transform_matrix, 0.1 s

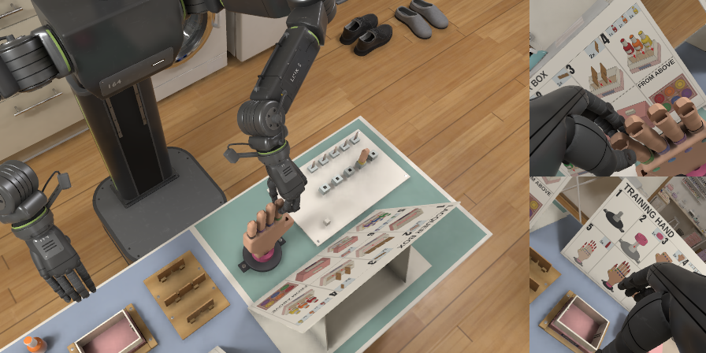R 480 -340 1045, 0 0 -100, 100 0 0, 81, tips 13 -10 103, 18 89 104, 3 90 105, -11 90 102, -24 88 86. L 591 54 1015, -2 -5 -100, -100 -6 2, 13, tips 12 -24 104, 20 -50 106, 6 -50 105, -9 -36 47, -18 -35 43. Base. Camera 921 -295 1880, -39 36 -85, 62 78 4
right matrix: 0.000 1.000 -0.003 0.480 1.000 0.000 0.000 -0.340 0.000 -0.003 -1.000 1.045; gripper: 0.081; thumb: 0.013 -0.010 0.103; index: 0.018 0.089 0.104; middle: 0.003 0.090 0.105; ring: -0.011 0.090 0.102; little: -0.024 0.088 0.086
left matrix: 0.060 -0.998 -0.016 0.591 -0.997 -0.059 -0.055 0.054 0.054 0.019 -0.998 1.015; gripper: 0.013; thumb: 0.012 -0.024 0.104; index: 0.020 -0.050 0.106; middle: 0.006 -0.050 0.105; ring: -0.009 -0.036 0.047; little: -0.018 -0.035 0.043
base: 0.000 0.000 0.000

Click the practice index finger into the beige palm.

left matrix: 0.060 -0.998 -0.016 0.591 -0.997 -0.059 -0.055 0.054 0.054 0.019 -0.998 1.019; gripper: 0.015; index: 0.020 -0.051 0.106; middle: 0.005 -0.051 0.105
